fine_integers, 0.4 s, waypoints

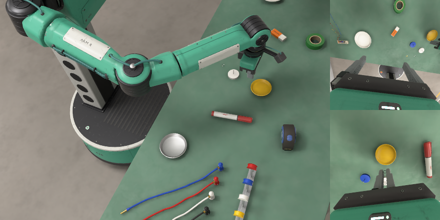R 720 -25 62, 0 0 -100, 0 -100 0, 9. L 644 259 263, 0 0 -100, 0 -100 0, 110. Camera 948 -780 1149, -34 40 -85, 88 44 -15
71980,-2486,6188,-31391,78,66,873,64384,25921,26311,31413,28,-42,11000

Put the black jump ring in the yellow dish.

76287,-3339,4881,-31441,72,-36,635,64357,25917,26330,31417,29,-26,11000
